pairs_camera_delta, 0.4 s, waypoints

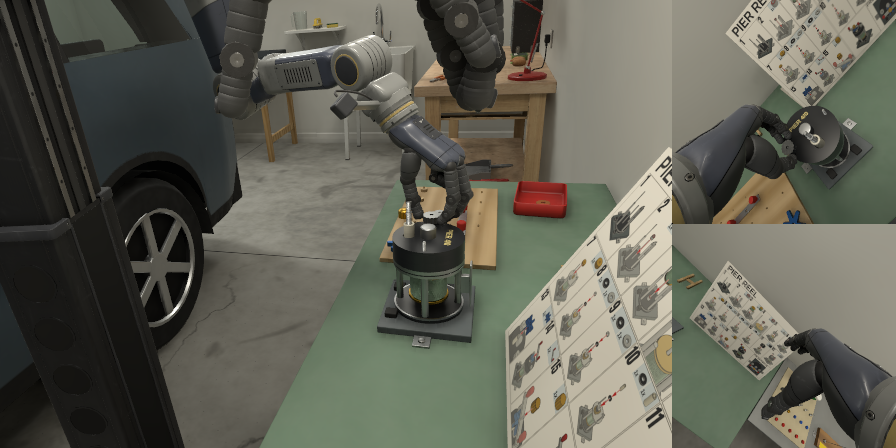R 5 -69 246, 8 91 42, 99 -4 -11, 96, tips 15 -12 123, 21 106 124, 4 106 125, -13 107 122, -28 104 102. L 140 -17 717, 8 91 41, -84 -16 51, 25, tips 16 -26 124, 24 -65 125, 6 -66 125, -10 -42 56, -22 -42 51. Base. Camera 1288, -8 -91 -42

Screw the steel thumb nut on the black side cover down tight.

R: position x=+0 y=+0 z=+0 | L: position x=+0 y=+2 z=+1 rotation rx=-3.2 ry=-41.9 rz=-19.1 grip=+1 thumb thumb_x=-1 thumb_y=+0 thumb_z=+0 index index_x=+0 index_y=-2 index_z=+0 middle middle_x=+0 middle_y=+0 middle_z=+0 ring ring_x=+0 ring_y=+2 ring_z=+4 little little_x=+0 little_y=+1 little_z=+2 | base forward=+0 left=+0 turn_left=+0.0
